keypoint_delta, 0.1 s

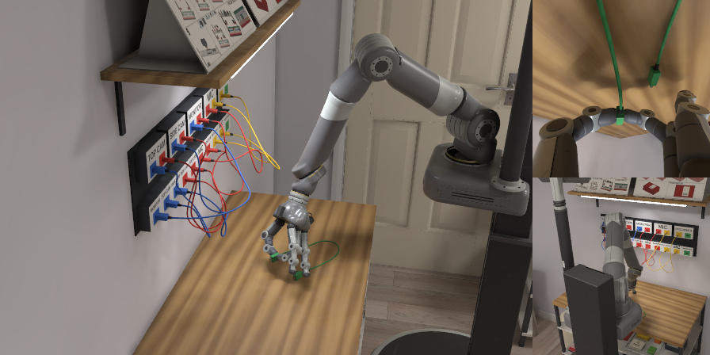R 38 1014 1600, -34 84 -42, 68 -9 -73, 6, tips 0 -18 157, 30 100 175, 0 12 160, -30 97 176. Base. Camera 1852, 0 42 91, 100 -1 0

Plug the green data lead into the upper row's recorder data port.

R502497502502498494493498502t500508496i500507496m500486492r500499500 B500500500
